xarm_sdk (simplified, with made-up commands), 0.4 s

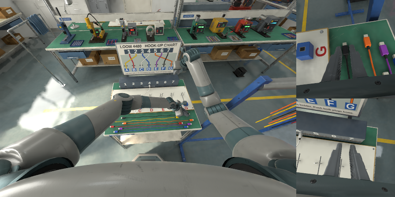R 761 -231 1062, 50 3 -87, 7 -100 0, 19. L 516 -337 818, 3 -71 -70, -100 -5 1, 19. Base. Head 0 54. Camera 130 -2 1594, 58 0 -82, 0 -100 0
right.set_servo_cartesian([761.2, -230.8, 1061.5, -179.9, -29.8, 3.8])
right.set_gripper_position(125)
left.set_servo_cartesian([516.3, -337.5, 818.3, 179.2, -45.2, -86.6])
left.set_gripper_position(125)
base.move(0.0, 0.0, 0.0)
head.move(0.0, 54.4)

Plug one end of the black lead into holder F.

right.set_servo_cartesian([761.1, -230.8, 1061.5, -180.0, -29.8, 3.9])
left.set_servo_cartesian([516.3, -337.7, 818.2, 179.7, -45.1, -87.0])
left.set_gripper_position(0)
base.move(-0.1, 0.0, 0.0)
head.move(-0.1, 54.4)
